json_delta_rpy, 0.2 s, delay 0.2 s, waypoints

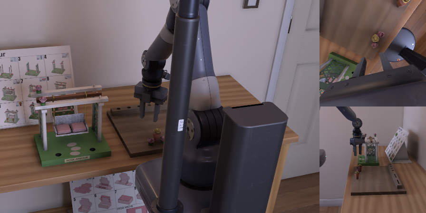R 425 32 146, 0 1 -100, -68 -73 0, 41. Base. Camera -956 584 1021, 80 -34 -49, -35 -93 8

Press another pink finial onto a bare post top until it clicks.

{"arm": {"position": {"x": -1.3, "y": -13.8, "z": -46.5}, "rotation": {"roll": -0.7, "pitch": -0.1, "yaw": 2.6}}, "base": {"forward": 0.2, "left": -0.1, "turn_left": 0.0}}
